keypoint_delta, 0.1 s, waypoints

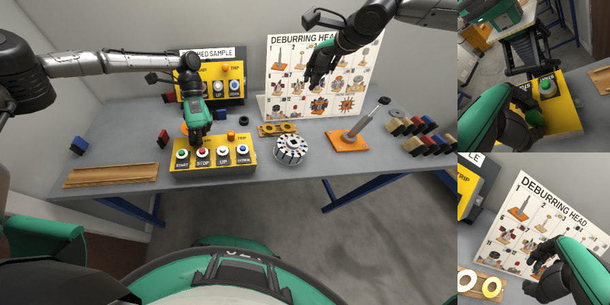R 247 262 443, -1 100 1, 14 -1 99, 25, tips 15 27 125, 24 67 126, 6 67 126, -10 40 66, -21 39 59. L -125 397 335, -14 99 -5, -34 0 94, 17, tips 17 -30 124, 25 -62 125, 5 -62 123, -10 -43 56, -22 -41 51. Base. Head 9 49. Camera 465, -1 82 57, 100 2 0

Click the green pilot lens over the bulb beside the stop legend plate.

R500501503499500495500500504t500500500i500500500m500500500r500501500l500500500 L500505500502500487493500513t504460480i496520492m500517493r499500500l500500500 B500500500 E500500
